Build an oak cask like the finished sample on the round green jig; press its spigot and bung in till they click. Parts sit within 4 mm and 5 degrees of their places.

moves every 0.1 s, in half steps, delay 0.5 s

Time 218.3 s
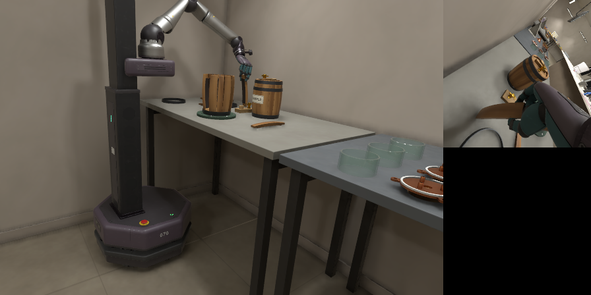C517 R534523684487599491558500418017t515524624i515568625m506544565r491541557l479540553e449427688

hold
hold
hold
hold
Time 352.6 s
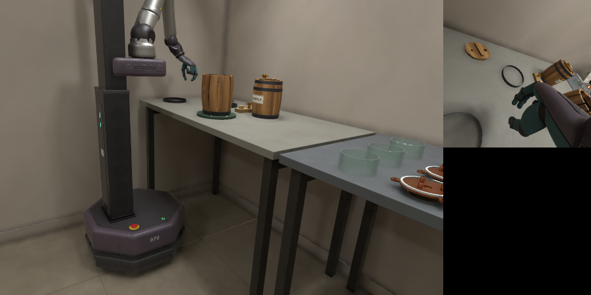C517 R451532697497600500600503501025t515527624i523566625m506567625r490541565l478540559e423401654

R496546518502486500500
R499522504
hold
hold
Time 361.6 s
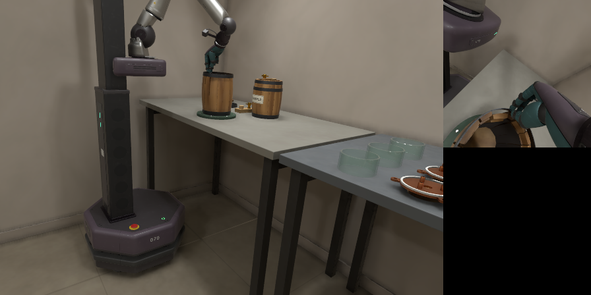C517 R485514625498600501447498585000t514541624i523550625m505552624r490543556l478542551e445401620

R498500498t503525489i497487494m500490495
Rt500504498i499498499m500498499
Rt500498500i500502500m500502500
Rt500497500i499504500m500504500
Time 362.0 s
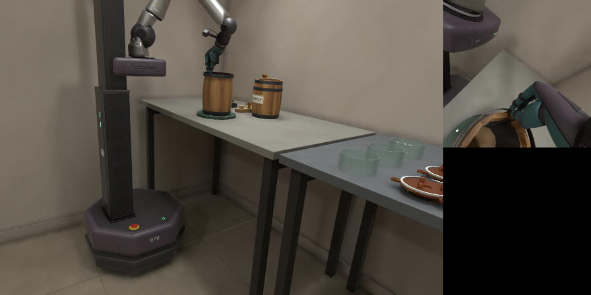C517 R485514625498600501447498585000t514541624i523550625m505552624r490543556l478542551e445401620

Rt501495500i500510500m500508500r500499501l500499501
Rt501494500i500510500m501508501r500499502
Rt501496500i500507500m501505501r500498506l500499504
Rr500499504l501497505
Rm501500500r500498507l501499506
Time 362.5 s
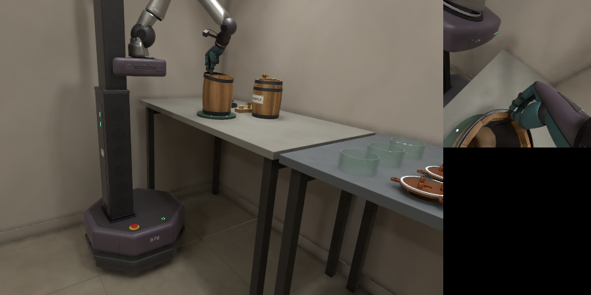C517 R485514624498600501448498585000t514538624i524551625m504552624r490543556l478542551e446401620

R498496500t500494500i500506500m501506500r500499505
R498476500t500490500i500511500m501511500l500501503
R498458502500502500500r500500502l500500502
R500456514500510500500
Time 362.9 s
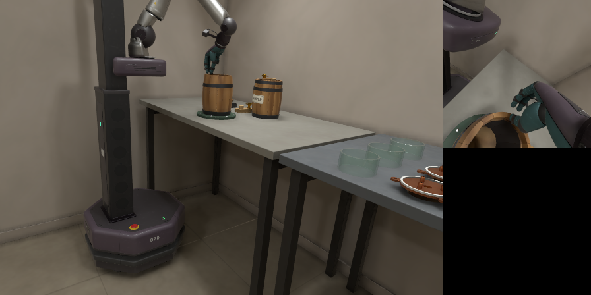C517 R485514624498600501447498585013t515533624i524561625m505560625r490542558l478541552e445401620

R504470533500520500500
R510494564500538502500
R516518593500556502500
R521534620500572502500
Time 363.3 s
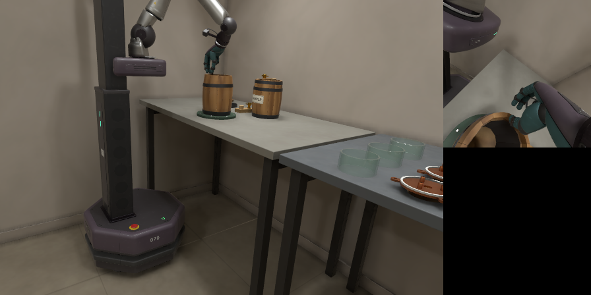C517 R485513625498600501447498585023t515528624i524566625m506566625r490540565l478540558e445400620

R523542632500580502500
R522542638500584502500
R522544638500586502500
R524544640502586502500
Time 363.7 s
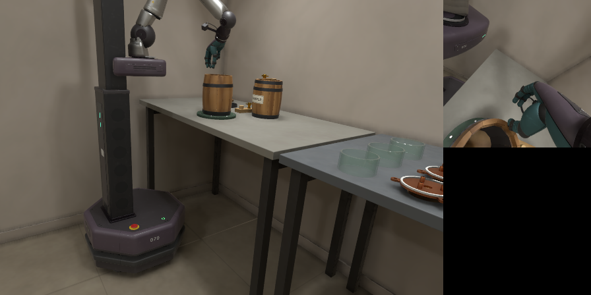C517 R487507630498600501458498591034t515523624i524572625m506572625r490540566l478539559e439398620

R524544638502584500500e503512553
R521542630502580500500
R519538619500574500500
R516536609500570502500e498524589
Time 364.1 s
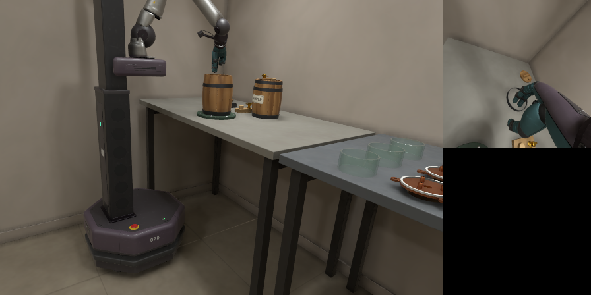C517 R491514653496600501503499600034t515522624i524572625m506572625r490540566l478539559e438397625

R515534603500566502500e476532620
R515532601502564502500
R518534609502568500500
R522536622502574500500
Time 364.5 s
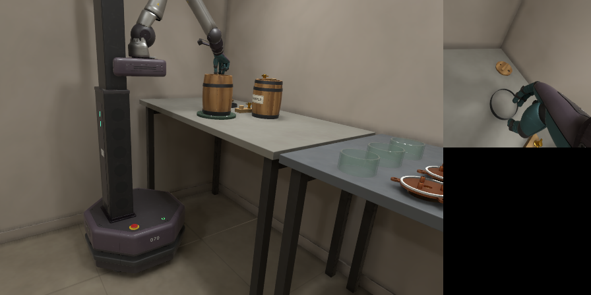C517 R496522678496600504552499585034t515522624i524572625m506572625r490540566l478539559e439399634

R522540636500580498500e447588640
R524542642502584498500e481596613
R524542640502584498500e519604587
R522542638502582498500e545618574
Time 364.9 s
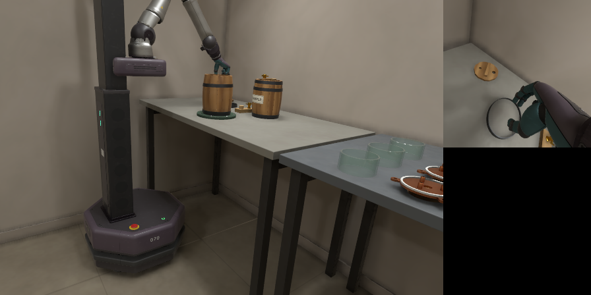C517 R499529697496600506583500556034t515522624i524572625m506572625r490540566l478539559e437405652

R520544624502576498500e556628562
R516546605502566498500e560638552
R515548585502556498500e549644545
R511550556502538500500
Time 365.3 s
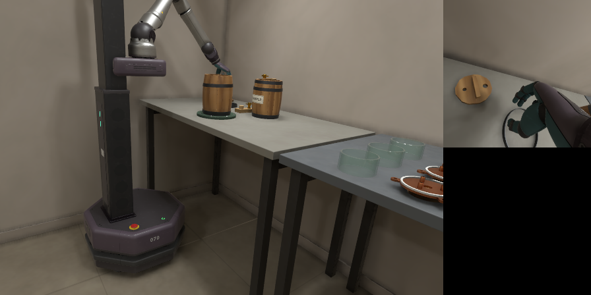C517 R504536721498600508599501511034t515522624i524572625m506572625r490540566l478539559e429419676

R504548529502520500500
R501532508502508500500
hold
hold
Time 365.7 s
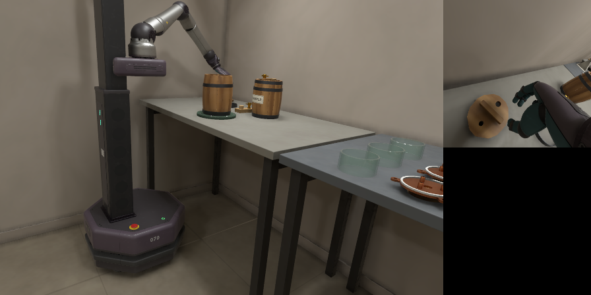C517 R508545744503600509593500464034t515522624i524572625m506572625r490540566l478539559e438441688

hold
hold
hold
R500496498
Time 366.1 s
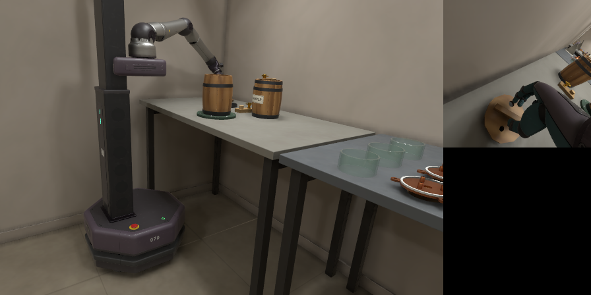C517 R509553752505600508586500448034t515522624i524572625m506572625r490540566l478539559e442458693

hold
R501496496
R501496496
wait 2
R500500498t500501500m500499500
R500514498t500505500i500496500m500495500
R501532496
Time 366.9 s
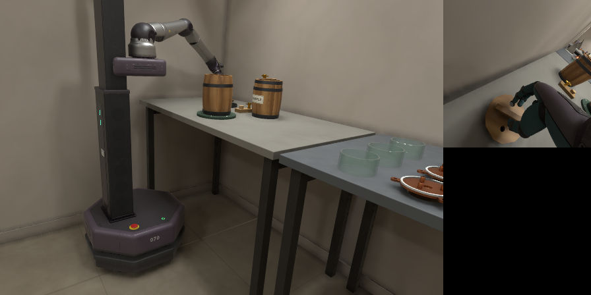C517 R510554752505600509586501448034t515522624i524572625m506572625r490540566l478539559e442458693

R501542496t500505500i500496500m500495500
R501540496t500504500i500496500m500495500
R500524498t500504500i500496500m500495500
Rt500504500i500496500m500495500
R498502498t500504500i500496500m500494500
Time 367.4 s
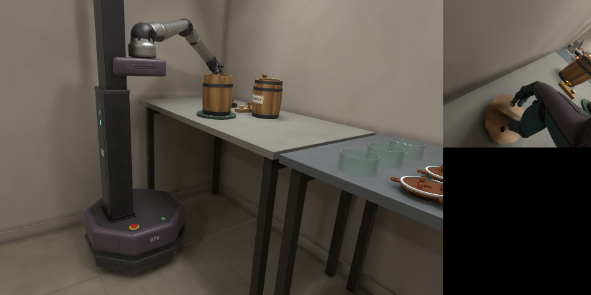C517 R510554752505599509586500448032t515524624i524571625m506570625r490540566l478539559e443459693

Rt500504500i500496500m500495500
R498500498t500504500i500496500m500495500
Rt500499500i500496500m500500499
Ri500496500
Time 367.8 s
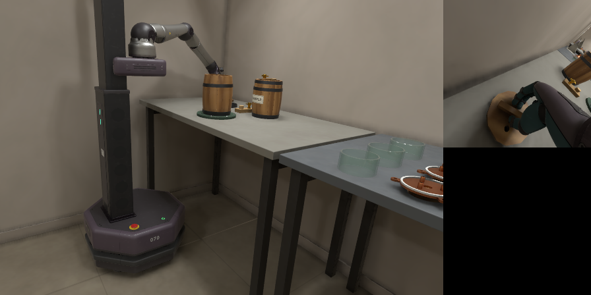C517 R510561752505600509586500448020t515529624i524566625m506564626r490540566l478539559e444464693

Ri500495500
Rt500506499i500499500m500498500
R498496498t501514496i499497498m499495499r500500498l501500498
R498486498t502522493i498494497m499491497r500500497
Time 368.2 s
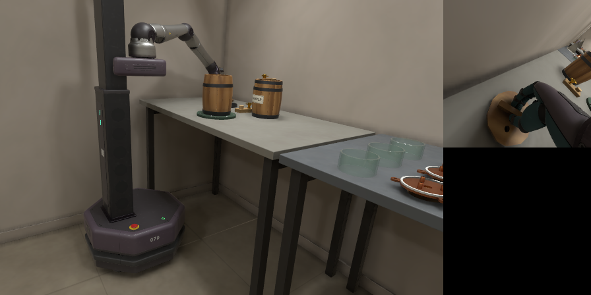C517 R510561752505599509586500448013t515532625i524561625m507559626r490540566l478539559e444464693

R499472496t502522492i498491496m499490496l501500497
R501448496i498490496r500500497
R501430496i498489496m500490495r500500497l501500498
R500420498l501500498
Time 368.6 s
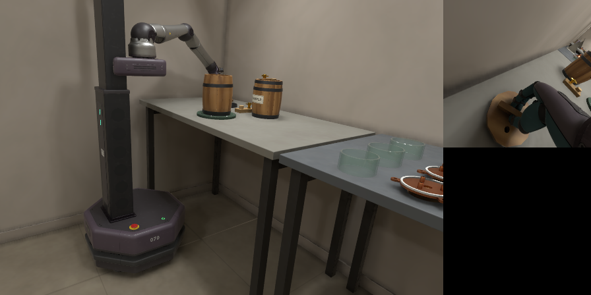C517 R510561752505600509586500448012t515531625i524558626m507559625r490540566l478539559e444465693

R501422496r500500497l500500498
R500444498
Rr500501497l500500498
hold
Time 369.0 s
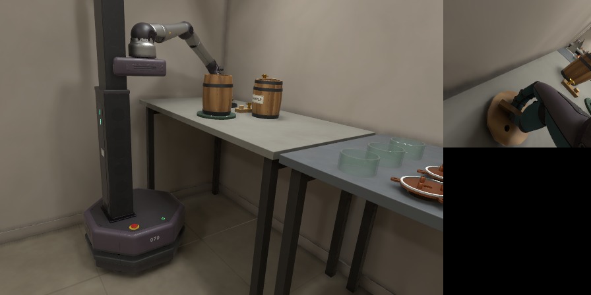C517 R510558752505600509586500448009t515534624i523559625m506558625r490540563l479539557e443461693

hold
Rr499501498l500501499
R499494494
R497478479500502500500
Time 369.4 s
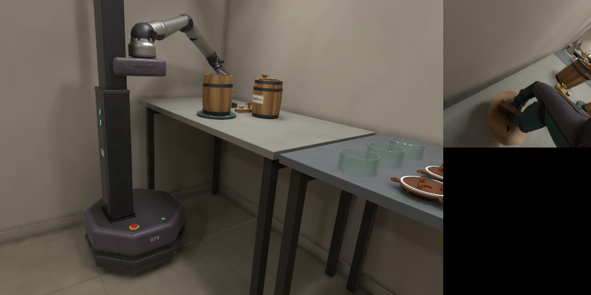C517 R510545752505599509586500448009t515534624i523558625m507558625r490540560l479539554e443452691

R497456459500504500500r500502499l500501499
R495430431500506500500e486410466
R492410408500508502500e482388449
R489396396502510502500e478380435
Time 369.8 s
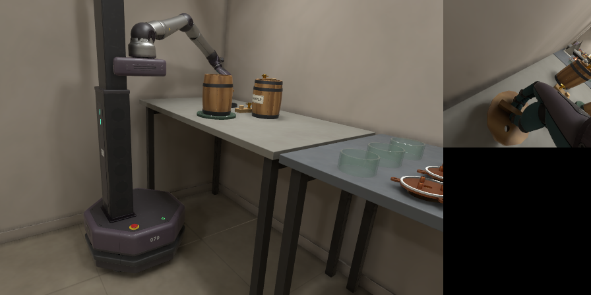C517 R510544752505600509586501448009t515534624i523558625m507558625r490541557l479540552e443452690

R491390388502510502500e478384424
R491388388500510502500e474392420
R491390386500510502500e473400416
R490398380499512504500e469410411
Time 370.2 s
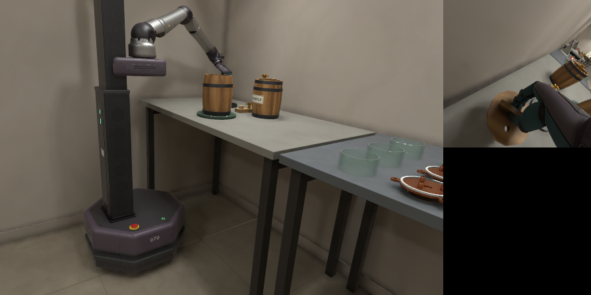C517 R509536744505600509584500446009t515534624i523558625m507558625r490543556l478541551e442443687

R489412371499512504500
R488438359500512502500
R487464351500510502500
R486484345500510502500
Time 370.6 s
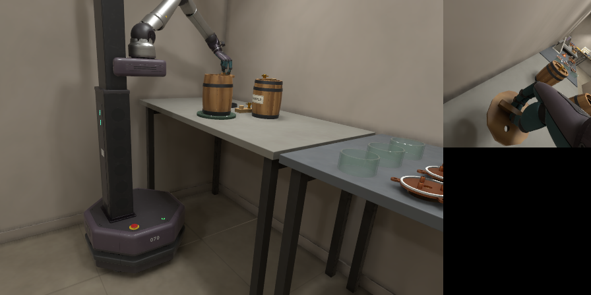C517 R507516725505599509581502441009t515534624i523558625m507558625r490543556l478541551e437421674

R486494343500510502500
R486500343500512502500
R486502343500512502500
R486502343500510502500
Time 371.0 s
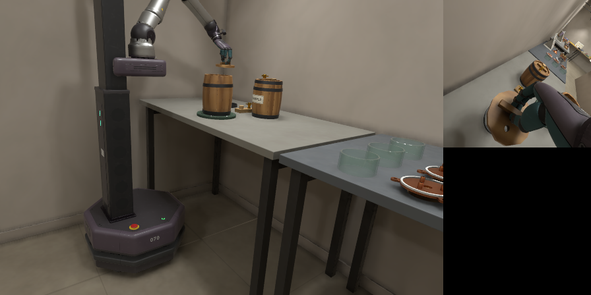C517 R505502702504599510576503435009t515534624i523558625m507558625r490543556l478541551e431405657

R486502343500510502500
R486500343500510502500
R486500343500510502500
R484500343500510502500
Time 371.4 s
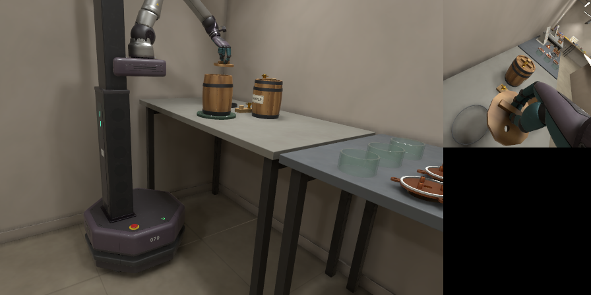C517 R503501674503599510572504431009t515534624i523558625m507558625r490543556l478541551e425397642

R484502345500510502500
R487504355500510502500
R488510373502510502500
R492522410
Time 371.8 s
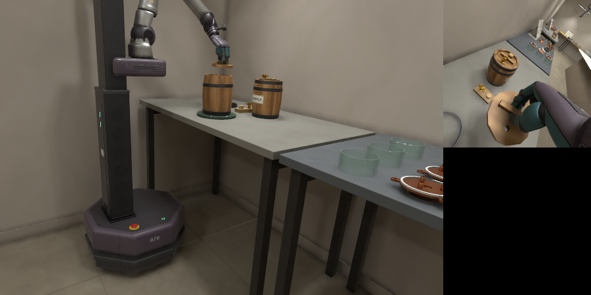C517 R500502646503599510567505426009t515534624i523558625m507558625r490543556l478541551e418392630

R495532447500504500500
R497526477
hold
R498502498
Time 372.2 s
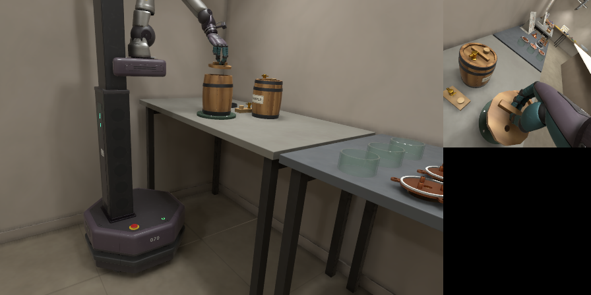C517 R497503619502599510563507422009t515534624i523558625m507558625r490543556l478541551e412391622

hold
hold
hold
hold
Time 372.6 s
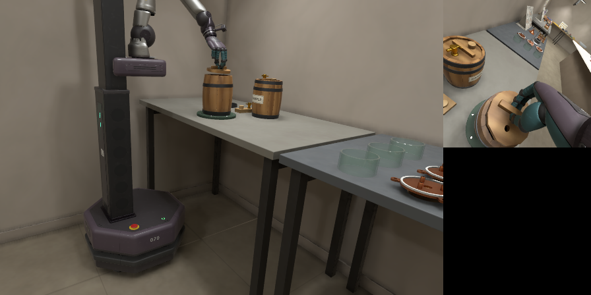C517 R497507609502599511561507421009t515534624i523558625m507558625r490543556l478541551e414391622

R500500500
Rt501520493i499491497m499489495l500501500
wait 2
R498506500
R498512500
R498516500502502500500
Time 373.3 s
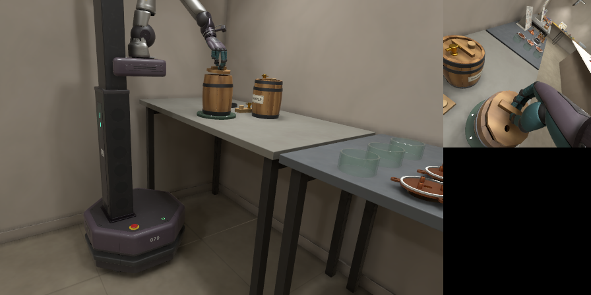C517 R497508609502599510561507421009t515534624i523558625m507558625r490543556l478541551e415391622

R500514500e514502514
R500508498
R501504496
R499502496496500497500
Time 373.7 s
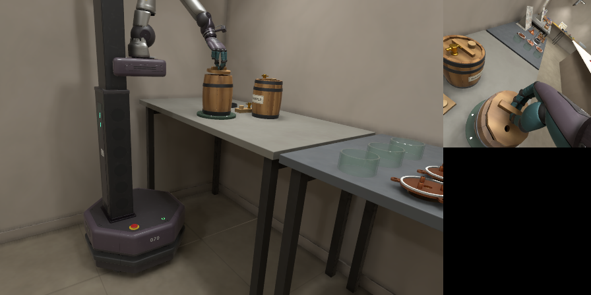C517 R496508609502599510561507421009t515534624i524558625m507558625r490543556l478542551e415391623

R498504500493500495500
R497506504489500492500
R496508503489500492500
R498508502
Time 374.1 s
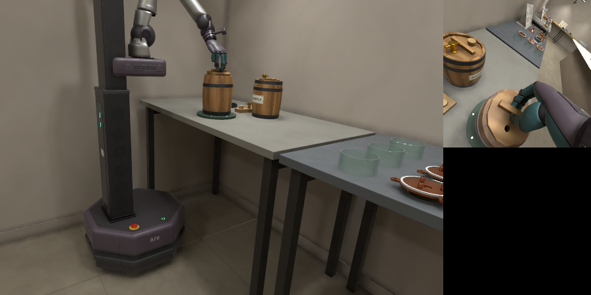C517 R497511610502599511560508420009t515534624i524558625m507558625r490543556l478542551e418391625

R498508500496500497500
hold
R498502500
hold
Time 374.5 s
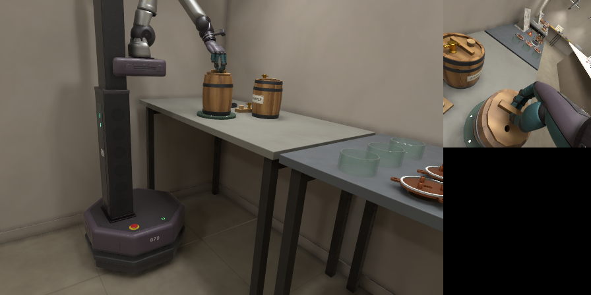C517 R496512609505600506560502420009t515534624i524558625m507558625r490543556l478542551e418392626

hold
R498506498
R498514498
R498516500
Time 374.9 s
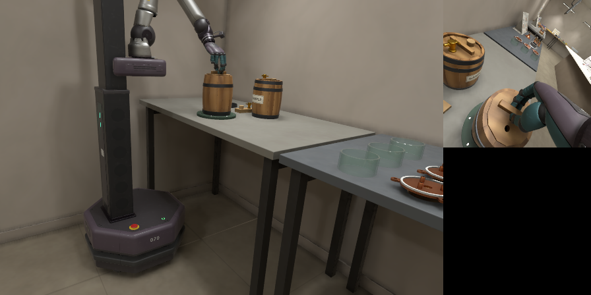C517 R496513610507600504560499420009t515534624i524558625m507558625r490543556l478542551e420392628

R500514500
hold
hold
hold
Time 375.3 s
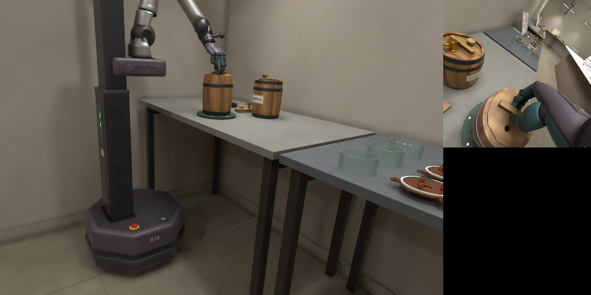C517 R496514610507600504560499420009t515534624i524558625m507558625r490543556l478542551e420392628

Rt502515495i499493497m499492496
R498496498t500505499i500498499m499497499
R498476498t500499500i500501500m500501500
R500452502t500497500i500503500m500503500
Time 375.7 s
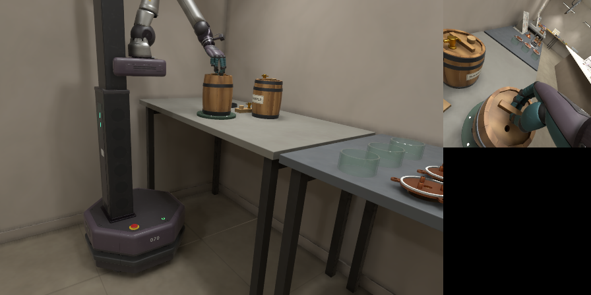C517 R496516610507600504560499420009t515534624i524558625m507558625r490543556l478542551e423393630

R506442517t500496500i500505500m501505500
R511450538t500494500i500507500m500508500r500498503l501498502
R524476576500500502500t500496500m500506500r500497504l500499503
R536500610497500504500m499503500r500498506l500499504
R543530631r500499504l500499503
R545554635497502504500l501497504e578538595
